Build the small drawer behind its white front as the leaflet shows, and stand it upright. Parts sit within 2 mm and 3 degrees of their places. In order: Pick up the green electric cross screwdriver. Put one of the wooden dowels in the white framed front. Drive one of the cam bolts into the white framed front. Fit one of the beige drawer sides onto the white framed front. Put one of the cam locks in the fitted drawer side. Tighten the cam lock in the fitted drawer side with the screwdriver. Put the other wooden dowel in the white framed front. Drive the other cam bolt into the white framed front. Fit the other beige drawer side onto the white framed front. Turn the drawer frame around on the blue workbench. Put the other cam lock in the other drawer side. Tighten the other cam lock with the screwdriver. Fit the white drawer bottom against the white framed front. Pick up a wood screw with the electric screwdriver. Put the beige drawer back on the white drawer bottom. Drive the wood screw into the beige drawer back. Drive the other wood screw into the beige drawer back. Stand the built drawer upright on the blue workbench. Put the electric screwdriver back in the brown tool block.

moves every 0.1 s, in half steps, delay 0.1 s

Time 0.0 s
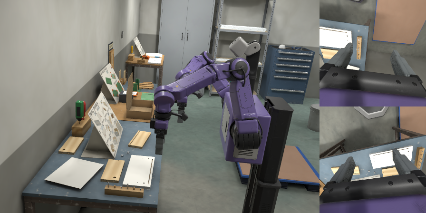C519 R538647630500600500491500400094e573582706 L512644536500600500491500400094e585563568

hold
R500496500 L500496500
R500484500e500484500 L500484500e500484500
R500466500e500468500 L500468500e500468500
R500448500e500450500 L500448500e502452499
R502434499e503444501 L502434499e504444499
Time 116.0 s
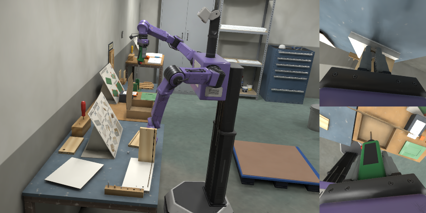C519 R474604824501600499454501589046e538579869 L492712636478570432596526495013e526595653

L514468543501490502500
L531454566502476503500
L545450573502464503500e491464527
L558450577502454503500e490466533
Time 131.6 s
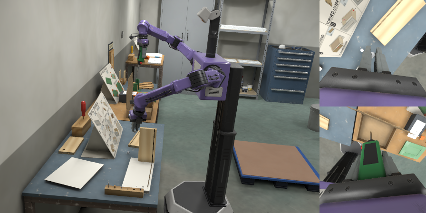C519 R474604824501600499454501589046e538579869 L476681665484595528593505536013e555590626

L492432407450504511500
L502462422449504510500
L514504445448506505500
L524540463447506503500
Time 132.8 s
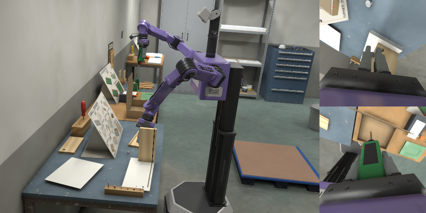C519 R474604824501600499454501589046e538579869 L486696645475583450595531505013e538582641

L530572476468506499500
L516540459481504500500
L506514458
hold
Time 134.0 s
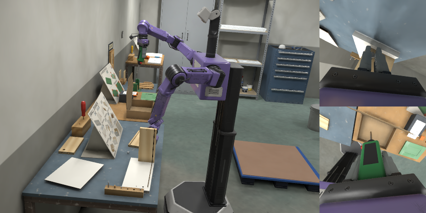C519 R474604824501600499454501589046e538579869 L492709638473570434595531494013e529593650

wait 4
L502500499
hold
hold
L503500498
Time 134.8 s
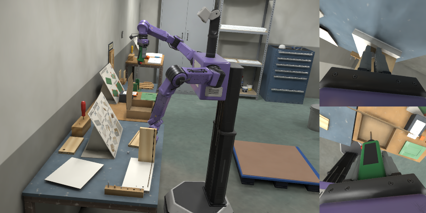C519 R474604824501600499454501589046e538579869 L491709636473570433595530494013e529594649

L502500496
L503500493
L500498493
L501500490
L501500490
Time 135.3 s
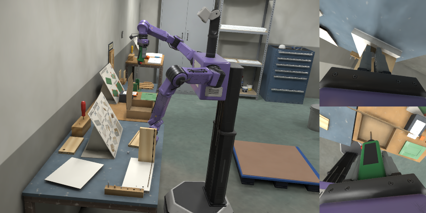C519 R474604824501600499454501589046e538579869 L492709636473570433595530493013e529594649

hold
hold
hold
hold
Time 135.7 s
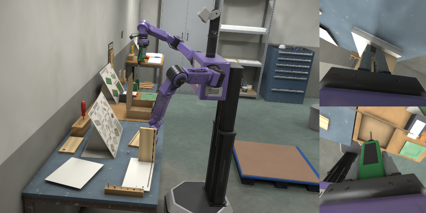C519 R474604824501600499454501589046e538579869 L492709635473570434595530494013e530593648

L501502497500500500511
hold
hold
hold
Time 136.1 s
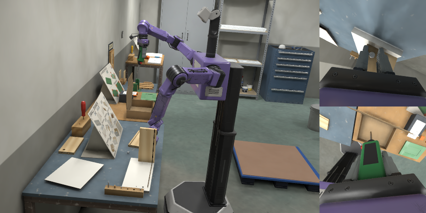C519 R474604824501600499454501589046e538579869 L492709635474570434595530494024e530594648

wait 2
L502500499
L502500506
L503500515
L501500516
hold
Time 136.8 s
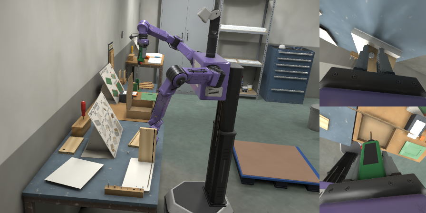C519 R474604824501600499454501589046e538579869 L492709636474570434595530494024e529594648

hold
hold
L502500499500500500476
hold
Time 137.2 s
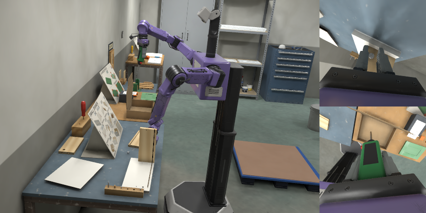C519 R474604824501600499454501589046e538579869 L492709637474570433595530494024e529594649

hold
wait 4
L499498496
L499498491
L498498487
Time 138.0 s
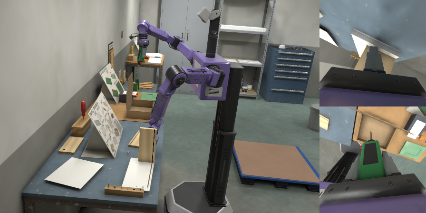C519 R474604824501600499454501589046e538579869 L492709637474570433595530494000e529594649

L500500486
hold
hold
hold
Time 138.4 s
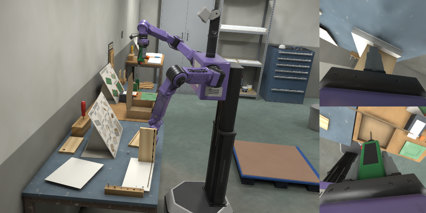C519 R474604824501600499454501589046e538579869 L492709635474570434595530494000e530593648

L501500497
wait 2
L502492521
L501478542
L498448556
L496418553
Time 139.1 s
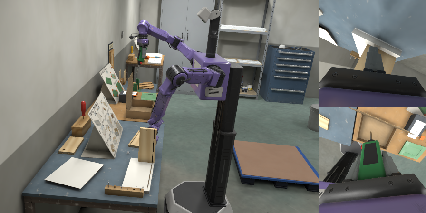C519 R474604824501600499454501589046e538579869 L492708637474570434595530494000e529593649

L493392540
L492380532
L492376524
L490374521
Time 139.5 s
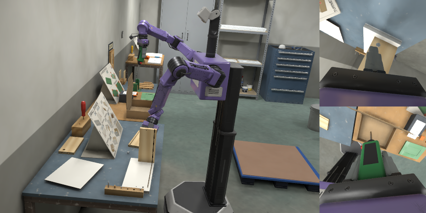C519 R474605824501600499454502589046e538579869 L491693645473570434595530494000e531581651

L490372521
L489372524
L489372524
L491378523e558434500
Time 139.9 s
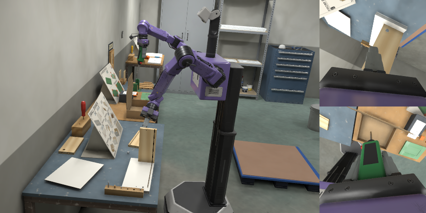C519 R474604824501600499454501589046e538579869 L489673648473570434595530494000e539566651

L494412516
L497450507
hold
hold
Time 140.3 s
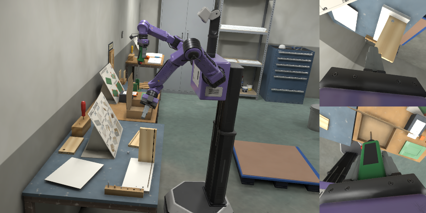C519 R474604824501600499454501589046e538579869 L488657651473570434595530494000e547558651

hold
hold
B500500502
B500500509
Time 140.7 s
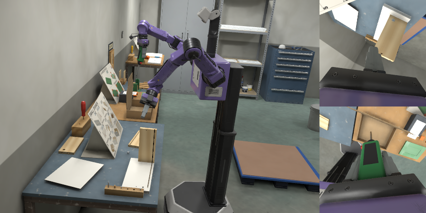C519 R474604824501600499454501589046e538579869 L488657651474570433595530494000e547557651

B500500520
B500500532
R499498496 L502502496 B500500542
R500498493 B500500552
